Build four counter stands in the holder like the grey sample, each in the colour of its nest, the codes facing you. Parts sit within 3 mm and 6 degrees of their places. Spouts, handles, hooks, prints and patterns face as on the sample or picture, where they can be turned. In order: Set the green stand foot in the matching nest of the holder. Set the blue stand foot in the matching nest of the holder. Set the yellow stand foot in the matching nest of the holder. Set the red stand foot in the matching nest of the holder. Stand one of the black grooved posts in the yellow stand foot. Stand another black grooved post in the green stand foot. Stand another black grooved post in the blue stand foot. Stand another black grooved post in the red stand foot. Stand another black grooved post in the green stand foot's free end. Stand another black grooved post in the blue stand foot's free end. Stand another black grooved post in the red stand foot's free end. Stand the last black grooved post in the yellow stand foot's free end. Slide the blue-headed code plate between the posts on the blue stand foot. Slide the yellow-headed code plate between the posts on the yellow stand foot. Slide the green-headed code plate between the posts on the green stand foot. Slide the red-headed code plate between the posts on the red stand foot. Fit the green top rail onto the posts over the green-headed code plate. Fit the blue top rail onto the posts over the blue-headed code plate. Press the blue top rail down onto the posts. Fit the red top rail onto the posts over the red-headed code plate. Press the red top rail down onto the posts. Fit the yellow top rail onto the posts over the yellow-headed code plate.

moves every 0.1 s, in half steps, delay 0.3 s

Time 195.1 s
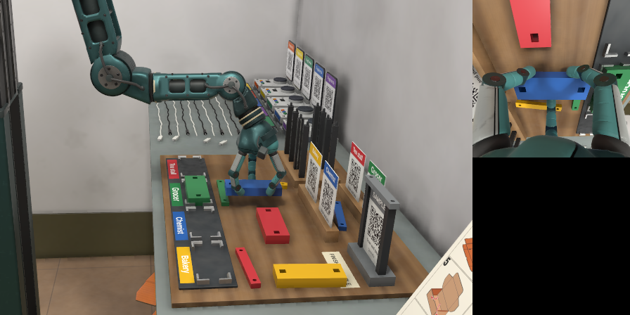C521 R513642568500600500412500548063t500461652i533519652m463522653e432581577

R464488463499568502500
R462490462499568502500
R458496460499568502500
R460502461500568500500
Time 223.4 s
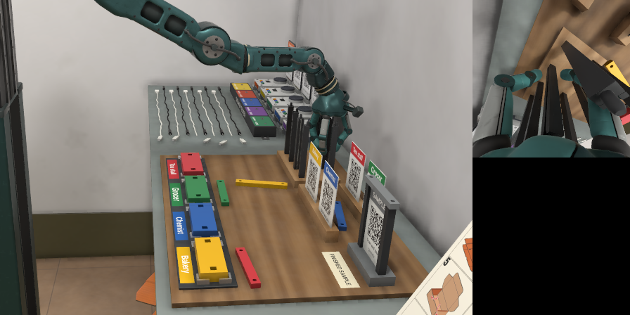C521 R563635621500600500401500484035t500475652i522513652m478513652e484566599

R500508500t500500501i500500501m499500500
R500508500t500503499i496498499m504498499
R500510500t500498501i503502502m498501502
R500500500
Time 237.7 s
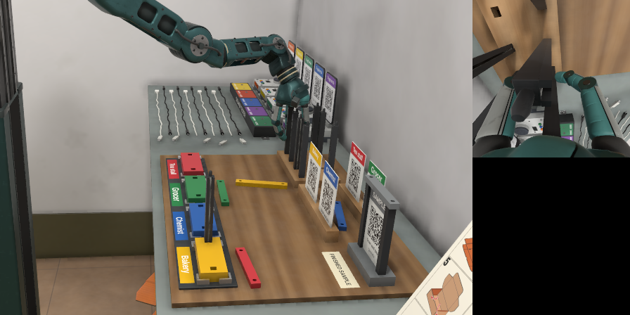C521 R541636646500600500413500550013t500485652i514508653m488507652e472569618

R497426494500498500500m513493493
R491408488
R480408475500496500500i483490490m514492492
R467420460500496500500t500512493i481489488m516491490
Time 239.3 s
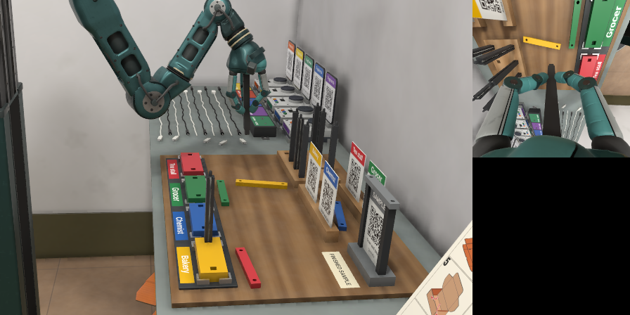C521 R507606602507600502408505539012t500485652i513508653m489506652e449598593

R441552413498500508500i485490491
R443550419i485489491
R450544430i485489491
R461538443i485489491
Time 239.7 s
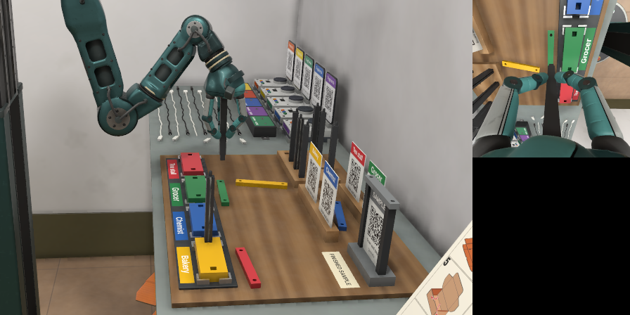C521 R493616582501600501407501538012t500485652i513508653m489506652e433605581

R475534463i485489491
R488528481i485489491
R497516494i485489491
Ri485489491
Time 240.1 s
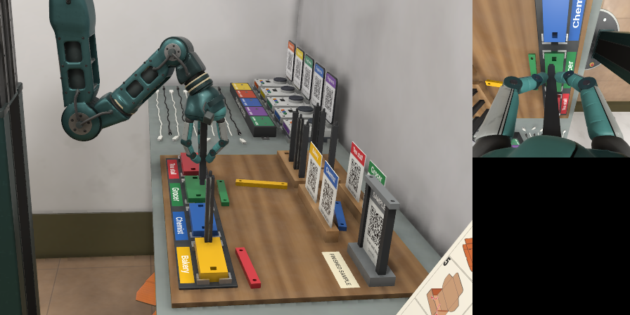C521 R483626568500600501407500538012t500485652i513508653m489506652e416608577

Ri485489491
R499500502i485489491
Ri485489491
R500500500i485489491
Ri485488491
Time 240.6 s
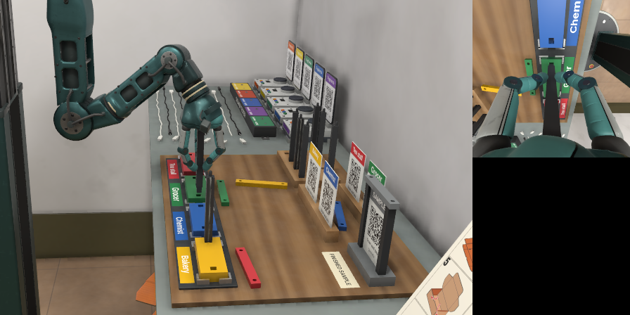C521 R482629567500600500407500538012t500485652i513508653m489506652e411608577

R500502500i485488491
R500506500i485488491
R500508500i485488491
R500506500i485488490
R500506500i485488490
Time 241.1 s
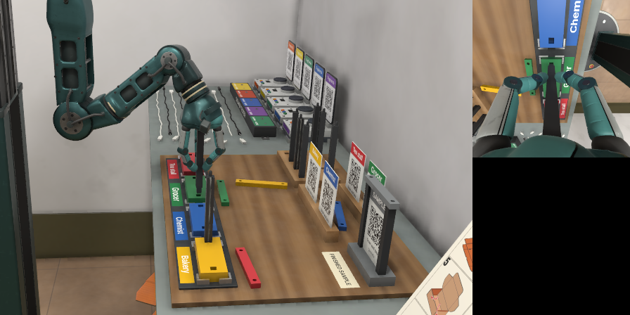C521 R482629567500600500407500538012t500485652i513508653m489506652e411608577

R500508500i485488490
R500508500t501510495i485488490
R500506500t501510495i485488490
R500506500t501510495i485488490
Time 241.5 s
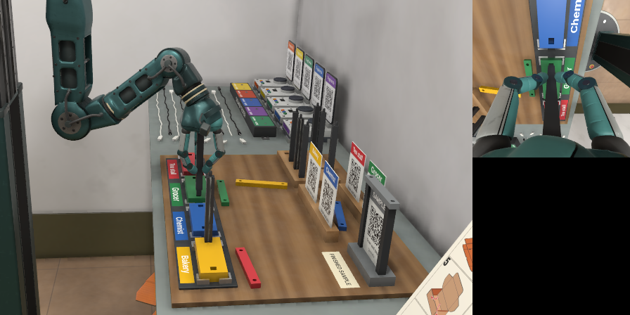C521 R482631567500600500407500538012t500485652i513508653m489506652e410608577

R500506500t501512494i484487489m514492491
Rt501513493i482486487m516491490
Rt501515492i480484486m518489488
R500504500t501515492i480484486
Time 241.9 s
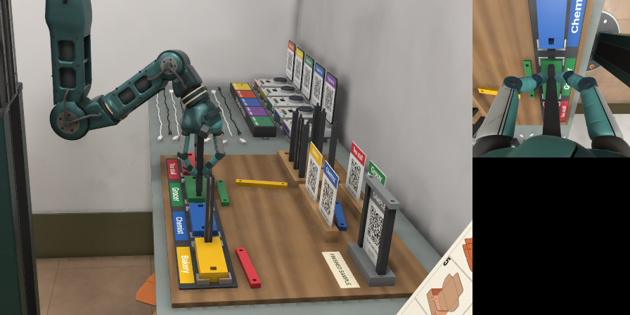C521 R482632567500600500407500538012t500485652i513508653m489506652e409608577

Rt501515492i480484486
R500506500t501514492i480484486
R500510500t501514492i480484486
R500516500t501514493i480484486
R500520500t501514493i480484486
R500522500t501514493i480484486m517490489
R500526500501500503500t501514493i480484486
R500526500t501514493i481484486
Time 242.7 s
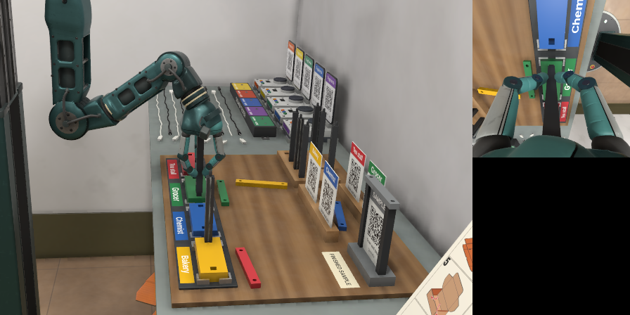C521 R482633567500600500407500538012t500485651i513508653m489506652e408608577

R500526500t501514493i481484486
R500530500500500504500m519489488
R500530500
hold
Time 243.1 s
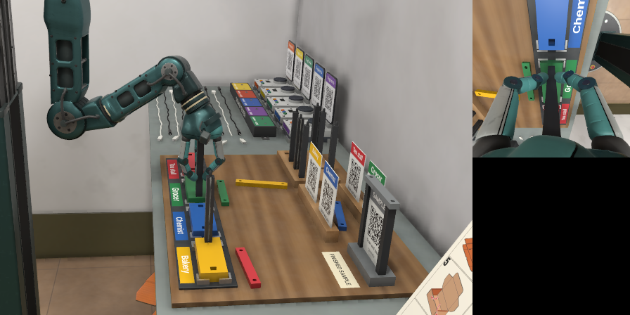C521 R482635567500600500407500538012t500485652i513508652m489506652e408607577

hold
R500520500501500503500t500507496i489494494m510494494
R500512500499500502500t500499500i499500500m501500500
R500506500i501500500m499500500
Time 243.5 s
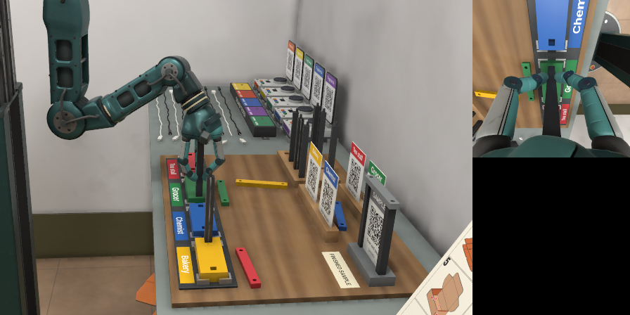C521 R482635567500600500407500538012t500485651i513508652m489506652e408607577

R500500500500500500500t500499500i501500500m499501500
Rt500498500i501501500m499501500
Rt500498499i501501499m498501499
R500500500t500491500i508504499m490506500
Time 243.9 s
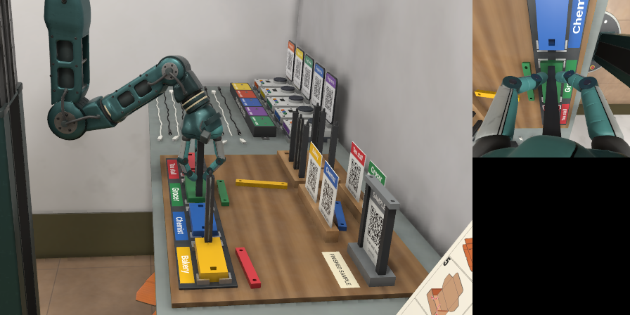C521 R482635567500600500407500538015t500484652i515508653m488507652e408608577

R500500500t500486500i512507499m486508500
R500498500t500485501i513508500m485509501
R500494500
R509480496
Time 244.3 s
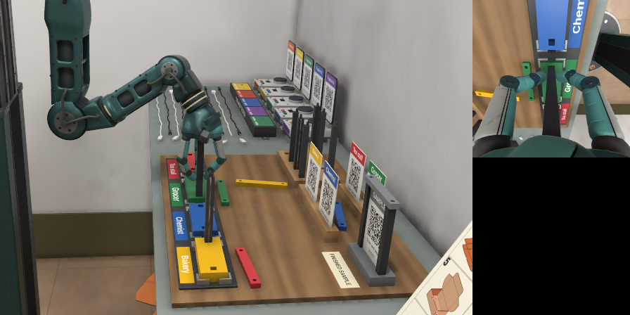C521 R482634567500600500407500538021t500480651i517510652m485509652e408608577

R524466491t500503500i497498500m503498500
R549454482500502500500t500505500
R572446479500506500500m505497500
R583446497500508500500t500504500i496498500m503498500
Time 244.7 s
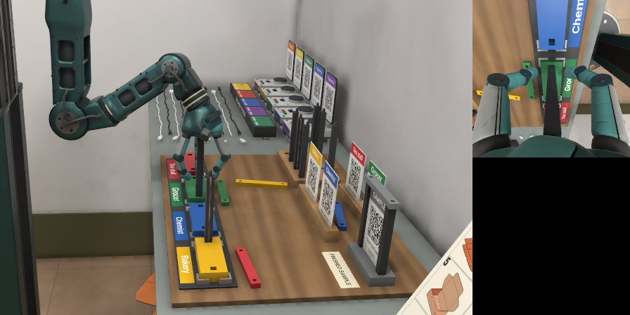C521 R483632567500600500407500538052t500466652i530517652m471517653e410608577

R584448523500510500500t500504499i495497498m506497498
R579454552500514500500t500501500i499499500m501499500
R575458575500518500500t500504499i495497499m506497498
R569464588500520500500t500508498i490494497m510494496
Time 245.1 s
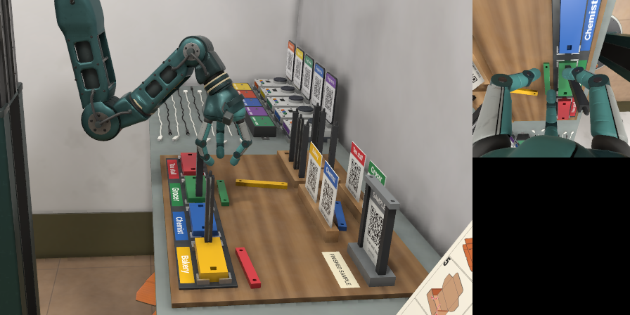C521 R497621564500600500409500541041t500471652i525515652m475514653e430606576

R565468592498522499500t500501500i499499500m501499500
R563470596498522499500t500497502i504502502m495503502
R563468596501522498500t500495502
R562470593501522498500i504502501
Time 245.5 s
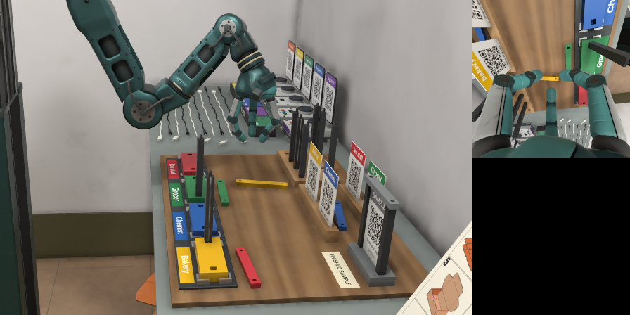C521 R513612578500600500415500552029t500476651i519511651m481511651e451599582

R562474593501520498500
R562484589500518500500
R561498579500518500500
R554522559501516498500
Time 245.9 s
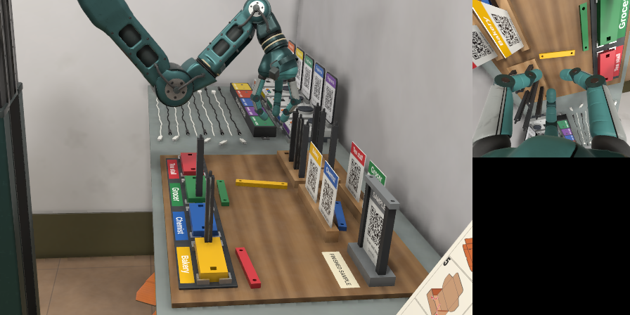C521 R527605599500600499425500566036t500473653i523513653m477513652e465588595

R544548537503512499500
R533578514503510499500
R525598501501510498500
R511602497501508498500
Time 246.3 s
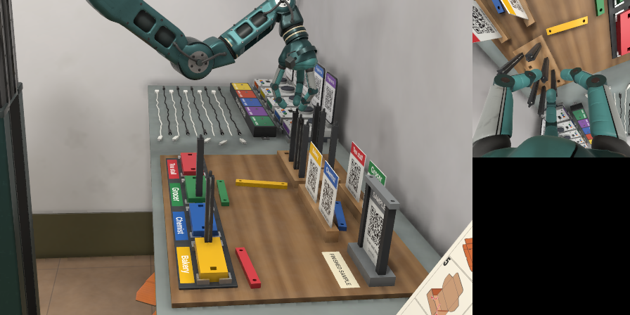C521 R540605616500600499435501576037t500473653i523513652m477513653e474575605

R501590498501504498500
R494568499
R493544500
R495522501
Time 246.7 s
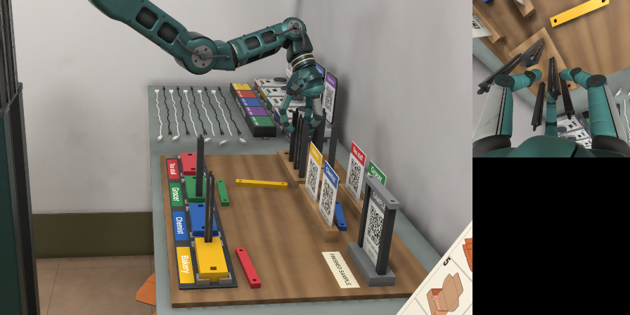C521 R546624618500600500440500580037t500473653i523513652m477513653e476574606

hold
R500500500500502500500
hold
hold
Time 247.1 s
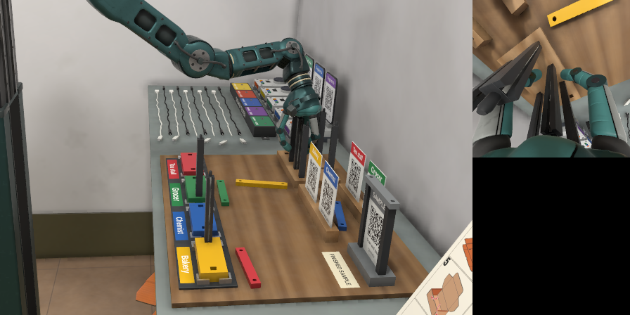C521 R545634618500600500441500581037t500473653i523513652m477513653e474575605

R499502497t500503500i498499500m503499500
R499506497t500506500i496498500m504497500
R500508500
R500508500t500507500i494497500m506496500
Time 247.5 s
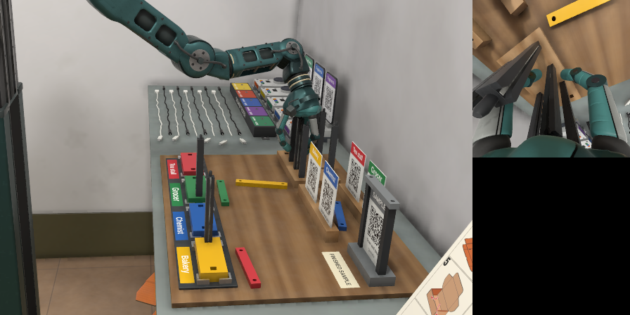C521 R545634618500600500442500581037t500473653i523513652m477513653e474575605

R500506500t500506500i491495500m510494500
R500506500t500506500i491495500m505497500
R500504500t500506500i496497500m505497500
Rt500503499i497499499m505497498
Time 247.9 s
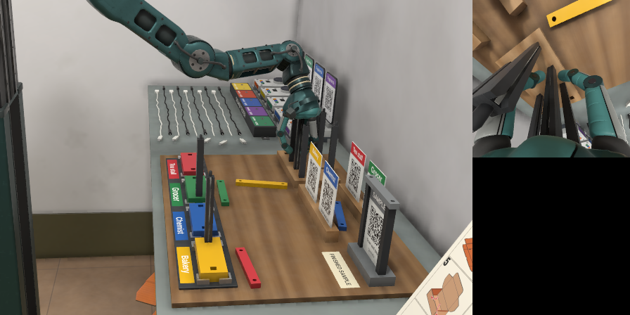C521 R545636618500600500441500581024t500481653i518511652m482510653e474575605

Rt500508495i490494494m513493493
R500502500t500514492i483490489m519489488
R498490499m519489488
R500472500t500515493i483490489m521488487
R500458500t500510495i489494493m515491491
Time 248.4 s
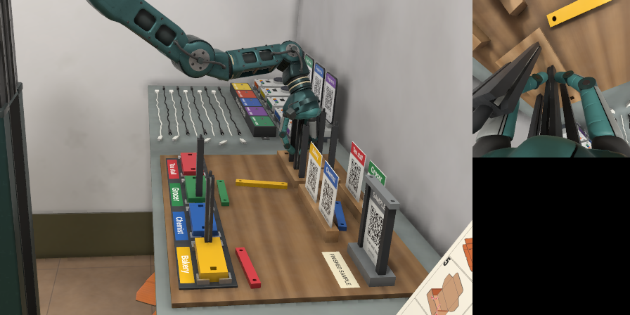C521 R545636618500600500441500581015t500485653i513507653m486508653e474575605

R500444500
R500420500
R500398500502500497500
R498384499504500489500t500511494i488493492m517490490
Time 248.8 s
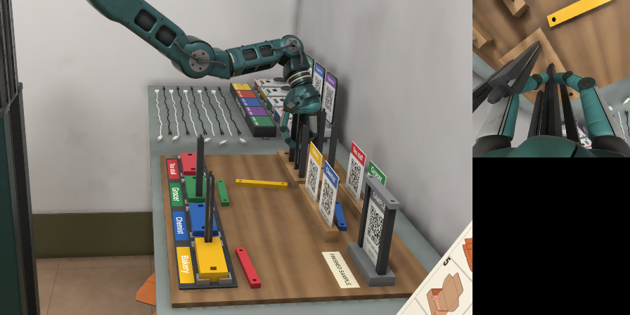C521 R545631618500600500442500581013t500485652i512507652m487508653e474575605

R494384494505500482500t500513493i486492491m518489488
R483396486506500478500t500514493i484491490m520488487
R474412473508498474500t500515492i483491489m521487486
R459438458505498475500i483491489
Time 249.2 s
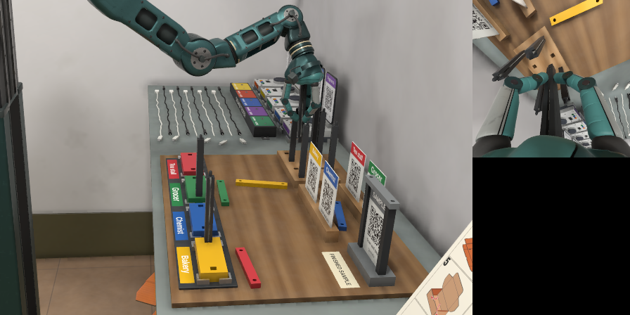C521 R545610618505600502442501581013t500485652i512507652m487508653e475574606

R447466444502500480500i483491489
R433494427501500487500
R423516417498500492500
R419528412495500497500
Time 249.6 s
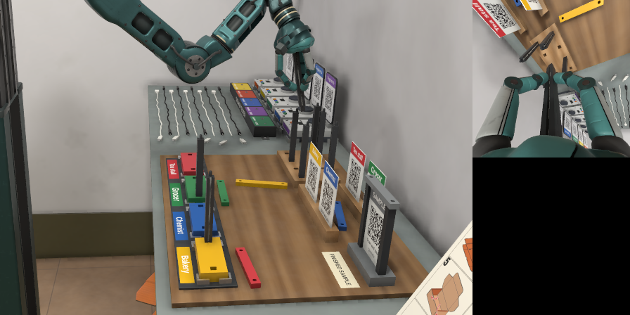C521 R540590613523597507442508581012t500485652i511507651m487508653e471580603

R419534412493500500500
R419536412493500500500
R419534412492500502500
R419534412490500506500
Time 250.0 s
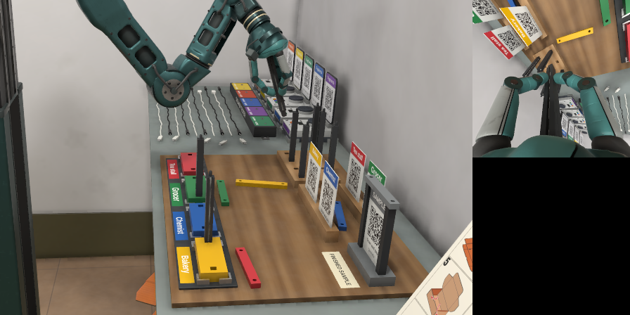C521 R524592596531595506442514581012t500485652i511507651m487508653e459593594

R419536412491500508500
R423540414491502511500t500513493i485493491m519488488
R425546418494502515500t500515492i483492489m521487486
R435562428495500520500i483492489m521487486
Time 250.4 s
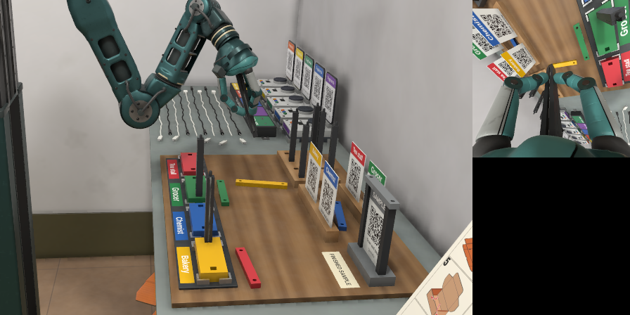C521 R506599577530596500442518579012t500485652i511507651m487508653e443602583

R449578441498500524500t500513493i485493491m519488488
R467580460503500527500t500515492i483492490m521487486
R484574479506500526500i483492490m521487486
R494558490505502519500i483492490m521486486
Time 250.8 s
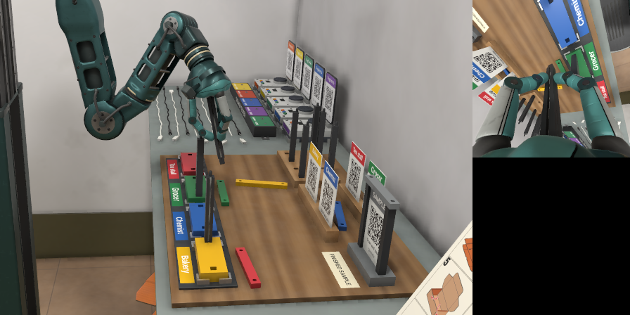C521 R489610559519598496440515579012t500485652i511507651m487508653e426607577

R499540497502502508500i483492490m521486486
R500520500t499513494i486494492m518488489
Rt499510495i489495494m515490491
R499500502500500500500i489495494m515489491
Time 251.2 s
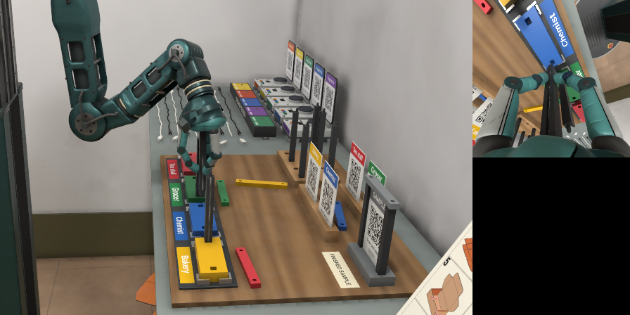C521 R484626553501600500439501579012t500485652i511507651m487508653e420607576

Ri489495494m515489491
Ri489495494m515489491
Ri489495494m515489491
Rt499511495i489495494m515489491
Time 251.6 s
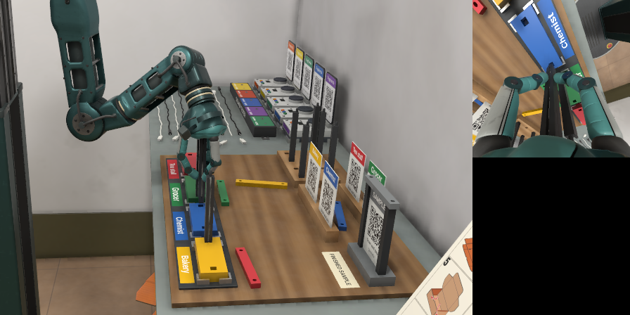C521 R484629553500600500439500580013t500485652i512507652m487508653e419608576

R500502500t499511495i489495494m515489491
R500506500500498500500t499510495i489495494m515489491
R500508500t499511495i489495494m515489491
R500508500t499511495i489495494m515489491
R500506500t499511495i489495494m515489490
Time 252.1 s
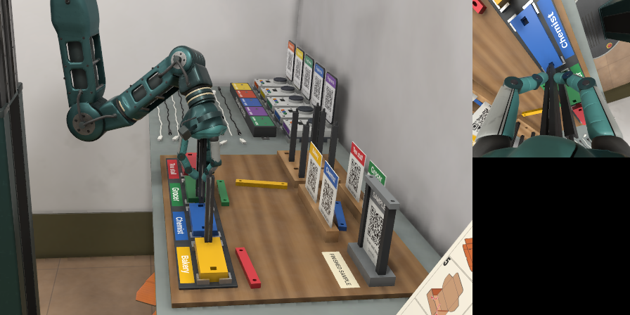C521 R484629553500600500439500580013t500485652i512507652m487508653e419608576

R500506500t499511495i489496494m515489490
R500506500t499511494i489496494m515489490
R500508500t499511494i489496494m515489490
Rt499511494i489496494m515489490
